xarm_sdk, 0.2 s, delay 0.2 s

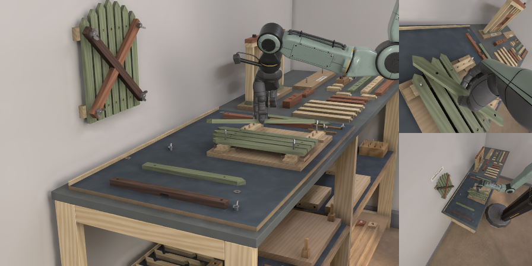R 532 60 118, -8 22 -97, 37 -90 -23, 24, tips 20 34 148, 31 77 149, 8 76 150, -13 52 67. Base. Camera -33 1626 580, 43 -86 -29, -90 -44 -2
arm.set_servo_cartesian([531.9, 59.9, 118.1, -166.7, -0.3, 22.1])
arm.set_gripper_position(175)
arm.move_thumb(19.7, 33.6, 148.5)
arm.move_index(30.6, 76.9, 149.4)
arm.move_middle(7.6, 75.9, 150.0)
arm.move_ring(-13.4, 52.2, 67.3)
base.move(0.0, 0.0, 0.0)

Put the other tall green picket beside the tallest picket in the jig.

arm.set_servo_cartesian([524.6, 11.5, 99.1, -165.1, -0.1, 0.1])
arm.set_gripper_position(68)
arm.move_thumb(19.7, 52.6, 143.5)
arm.move_index(30.0, 69.1, 147.6)
arm.move_middle(7.6, 66.9, 147.0)
arm.move_ring(-13.4, 52.3, 67.3)
